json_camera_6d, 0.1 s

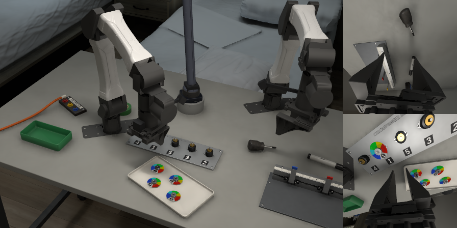R -42 79 1282, -4 82 57, 77 39 -51, 30. L 335 35 1227, -4 83 56, 66 -40 64, 75. Camera 861, 3 -82 -57
{"right": {"position": [-0.042, 0.079, 1.282], "rotation": [0.636, -0.421, 0.646, 0.771, 0.385, -0.508], "gripper": 0.030}, "left": {"position": [0.335, 0.035, 1.227], "rotation": [-0.751, -0.395, 0.530, 0.659, -0.401, 0.636], "gripper": 0.075}}

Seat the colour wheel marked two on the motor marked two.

{"right": {"position": [-0.044, 0.103, 1.254], "rotation": [0.720, -0.381, 0.579, 0.693, 0.429, -0.579], "gripper": 0.030}, "left": {"position": [0.335, 0.035, 1.227], "rotation": [-0.750, -0.394, 0.531, 0.660, -0.400, 0.636], "gripper": 0.075}}
